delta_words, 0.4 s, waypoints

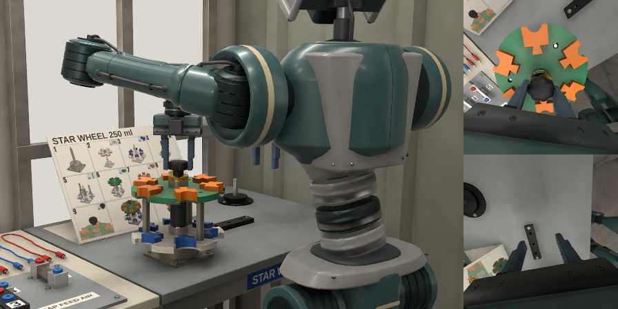R 100 344 1748, 0 100 1, 72 0 -70, 59. L -124 298 1473, 0 100 -1, 100 0 -7, 47. Base. Camera 527, 0 18 98, 100 -1 0

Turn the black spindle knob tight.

R right 0 L close 10 B500500500
